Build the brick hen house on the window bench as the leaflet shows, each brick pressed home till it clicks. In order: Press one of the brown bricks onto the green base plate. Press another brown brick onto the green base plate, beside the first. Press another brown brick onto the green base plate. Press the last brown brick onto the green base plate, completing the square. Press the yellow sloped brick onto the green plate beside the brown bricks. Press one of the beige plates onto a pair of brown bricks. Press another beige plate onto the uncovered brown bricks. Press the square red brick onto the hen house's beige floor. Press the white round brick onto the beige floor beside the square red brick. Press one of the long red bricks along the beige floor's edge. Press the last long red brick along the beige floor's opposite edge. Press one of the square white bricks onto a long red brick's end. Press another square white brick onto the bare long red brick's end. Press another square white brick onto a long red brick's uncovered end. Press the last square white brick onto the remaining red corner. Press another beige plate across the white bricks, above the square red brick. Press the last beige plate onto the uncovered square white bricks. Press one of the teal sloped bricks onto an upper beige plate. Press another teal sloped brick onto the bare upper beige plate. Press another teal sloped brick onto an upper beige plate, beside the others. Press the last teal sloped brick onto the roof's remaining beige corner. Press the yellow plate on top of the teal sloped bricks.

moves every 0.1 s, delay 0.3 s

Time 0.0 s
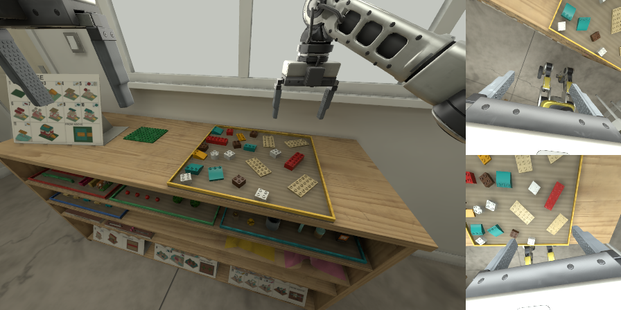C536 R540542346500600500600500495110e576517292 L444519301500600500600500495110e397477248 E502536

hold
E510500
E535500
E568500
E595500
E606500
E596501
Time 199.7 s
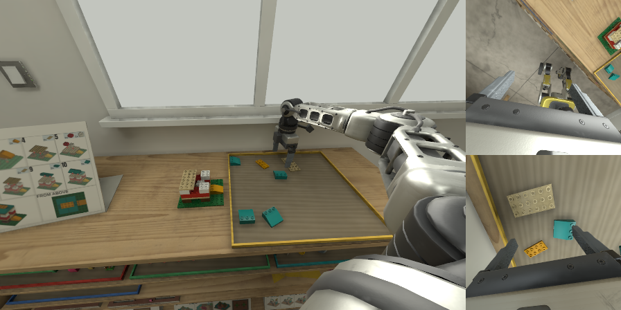C535 R552602383499600499519500402110e582539318 L408519257500600500584500554110e401477186 E467535

R507507503
hold
hold
hold
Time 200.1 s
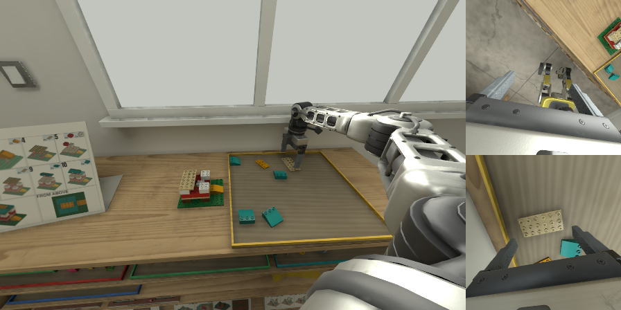C535 R560605386499600500520500402110e581541318 L408519257500600500584500554110e401477186 E467535

hold
R510506502
R518512504
R513515503
R504514501
R500511500
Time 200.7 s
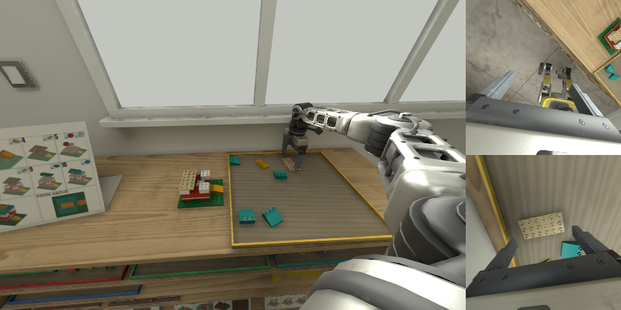C535 R563607387500600500519500402110e581542318 L408519257500600500584500554110e401477186 E467535

R500509500
hold
hold
R499500501501500499460
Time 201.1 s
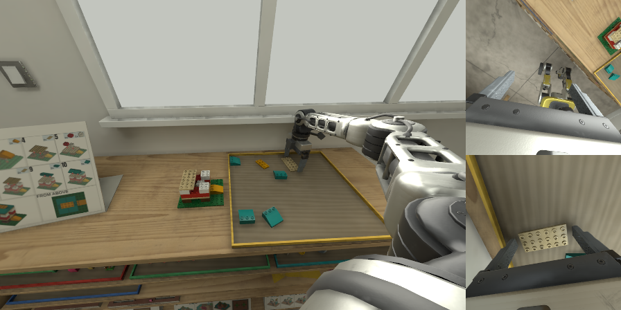C535 R565613387500600500519500402110e581543319 L408519257500600500584500554110e401477186 E467535

R499500501500500499460
R500500500500500500460
R500500500500500501490
R500500500500500500490
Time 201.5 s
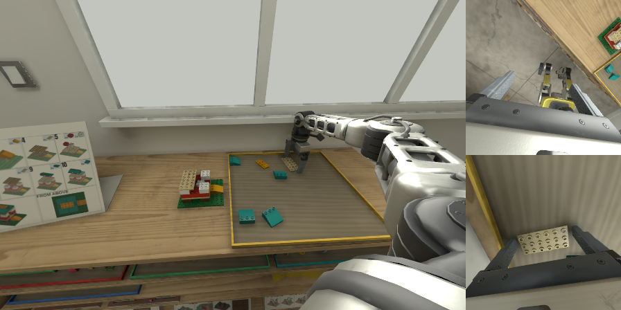C535 R565614388501600500519500402095e580543319 L408519257500600500584500554110e401477186 E467535

R500500500500500500490
hold
hold
hold
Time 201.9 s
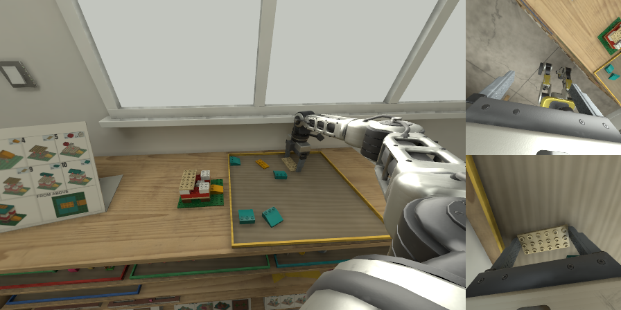C535 R565614387500600500519500402095e580543319 L408519257500600500584500554110e401477186 E467535

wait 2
R493495498
R485489497
R477484494
R470483490500501500500
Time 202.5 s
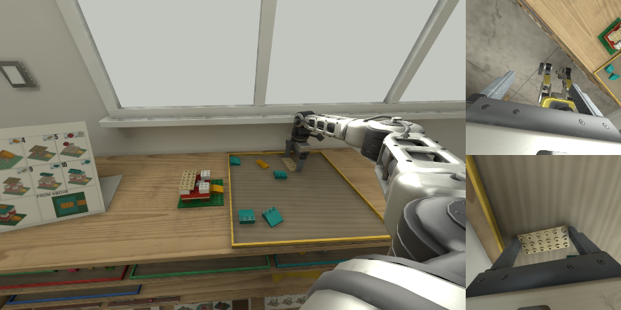C535 R565613387500600500519500402095e581543318 L408519257500600500584500554110e401477186 E467535

R462484486
R455486482499502500500e497494502
R452488479e495493503
R452489478500502500500
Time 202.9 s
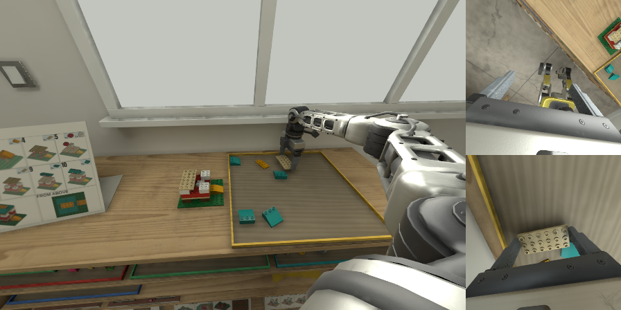C535 R553607384500600501519501402095e581541318 L408519257500600500584500554110e401477186 E467535

R453489478500502500500
R452489477
R452488477499502500500
R453488478
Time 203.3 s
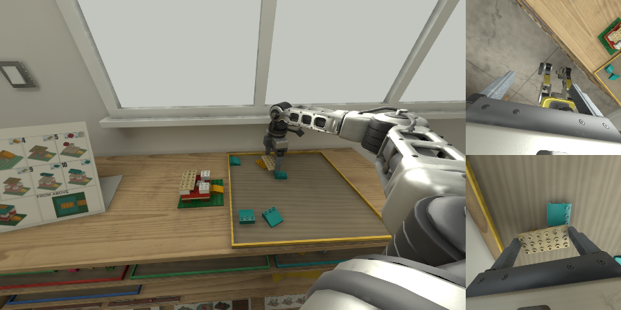C535 R533602375500600501516501401095e578539320 L408519257500600500584500554110e401477186 E467535

R453488478500502501500
R453488478500502501500
R452489478500502500500e470495511
R452490477500502500500e468495510
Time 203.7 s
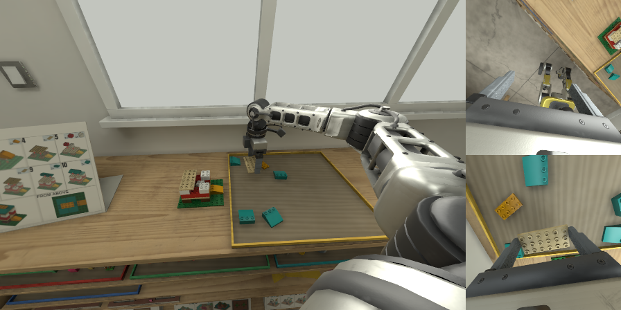C535 R512596365501600500513500401095e569539325 L408519257500600500584500554110e401477186 E467535

R453492477500502500500e465496509
R454495478
R459499481500501500500
R466502484500501501500
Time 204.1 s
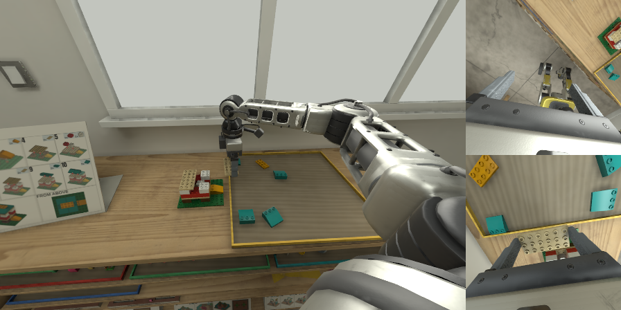C535 R491592356500600500510500400095e556537329 L408519257500600500584500554110e401477186 E467535

R477506489
R487507494
R494506497
R497503499500500500500
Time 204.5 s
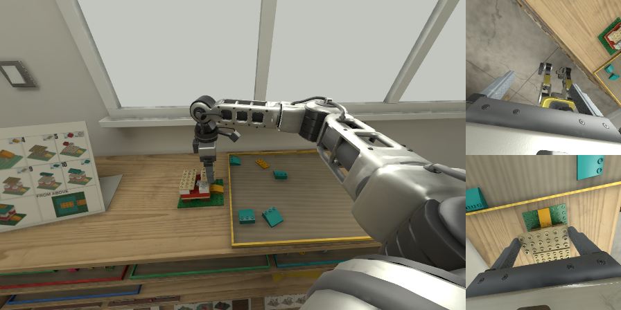C535 R474591348500600500508500400095e544537331 L408519257500600500584500554110e401477186 E467535

hold
R499501500
hold
R500500500
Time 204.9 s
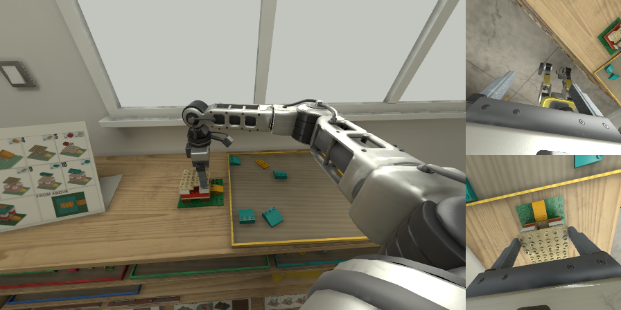C535 R471593347500600500508500400095e542538331 L408519257500600500584500554110e401477186 E467535

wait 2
R500504501
R500507501
R500507501
R500504501
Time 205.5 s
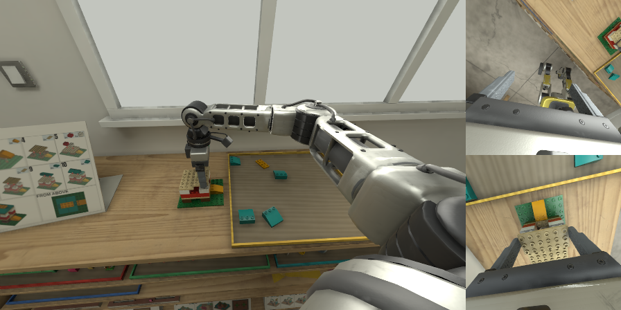C535 R471594347500600500508500400095e542538331 L408519257500600500584500554110e401477186 E467535

R500503500
R499502500
hold
R500501501
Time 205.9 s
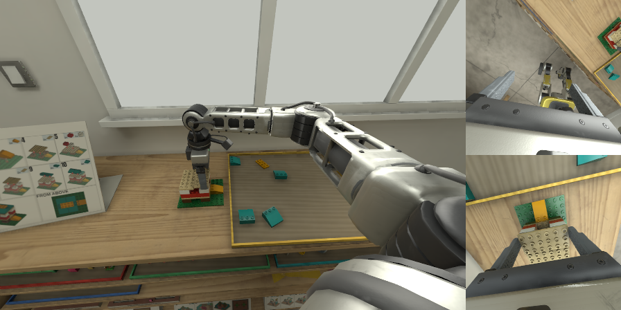C535 R471596347500600500508500400095e542539331 L408519257500600500584500554110e401477186 E467535

R499501501
R498501501
R498502499
R500502498
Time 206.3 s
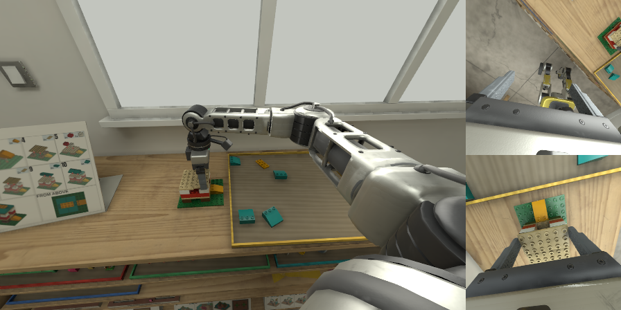C535 R471596347500600500508500400095e541539331 L408519257500600500584500554110e401477186 E467535

R501501497
R503501499
R502501501
R501502502
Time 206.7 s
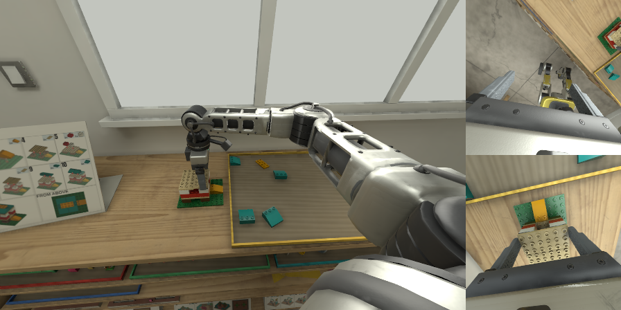C535 R471596347500600500508500400095e541540331 L408519257500600500584500554110e401477186 E467535

R500506501
R499510500500501500500
R499514500
R499518500
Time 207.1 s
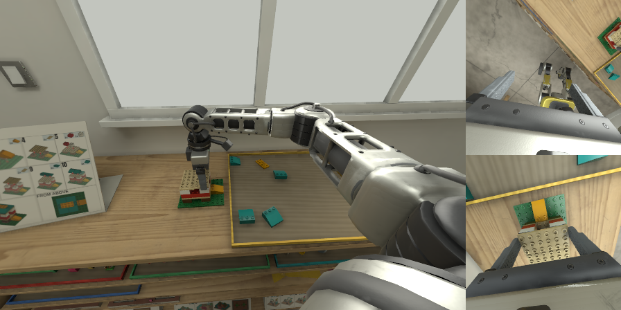C535 R471597347500600500508500400095e541540331 L408519257500600500584500554110e401477187 E467535

hold
R500515500
hold
hold
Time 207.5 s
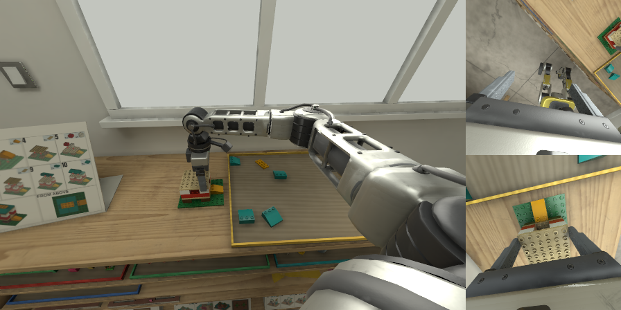C535 R471598348499600501507501400095e541541331 L408519257500600500584500554110e401477187 E467535

R500508500
R500502500
R500499500
R500497500
R500496500
hold
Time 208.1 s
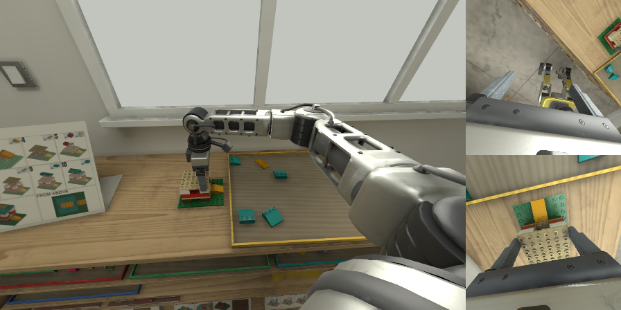C535 R471598347499600501507501400095e542540330 L408519257500600500584500554110e401477186 E467535

hold
hold
R499501500
R500502500500500500514
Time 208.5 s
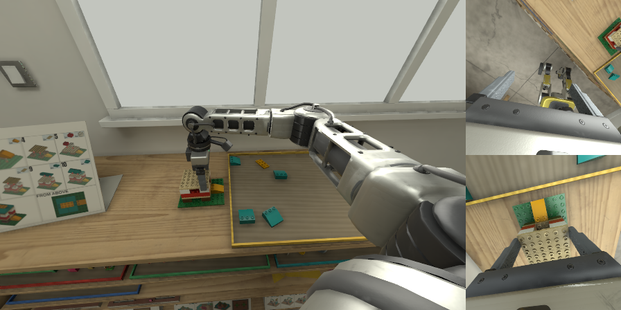C535 R471597347500600500507500400095e541540330 L408519257500600500584500554110e401477186 E467535

R500502500500500500512
hold
hold
hold
hold
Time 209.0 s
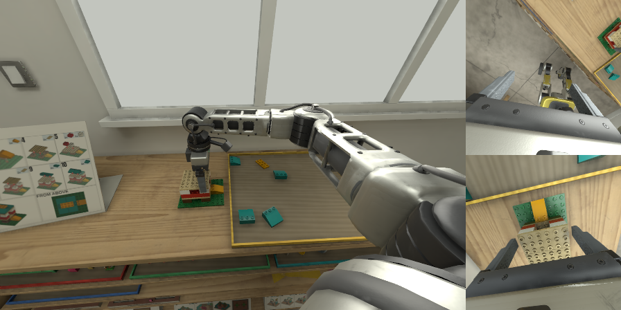C535 R471598347500600500507500400107e541540331 L408519257500600500584500554110e401477186 E467535

R501492500
R502483499500499500500
R508476494500493500500
R515477488500486500460
R522485482500478500460
R526496479500472500460
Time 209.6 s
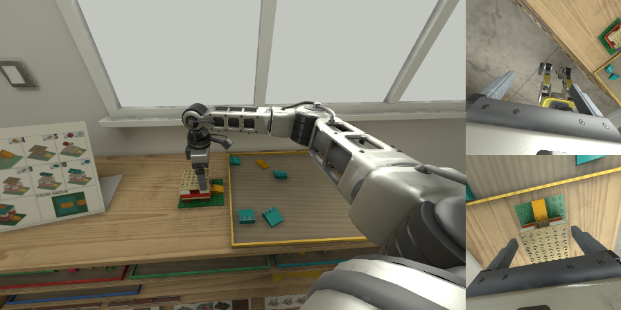C535 R472593347500600500509500400107e543538331 L408519257500600500584500554110e401477186 E467535

R526505480500469500487
R524511482499469499500
R521515483499469499500
R520515484500469500500e519501495
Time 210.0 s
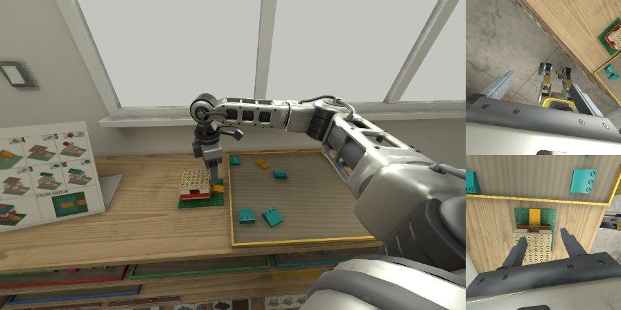C535 R481588339499600501544501410058e555537329 L408519257500600500584500554110e401477186 E467535

R521513483500468500500
R522511483500468500500
R523510482500469499500
R524510482500470499500
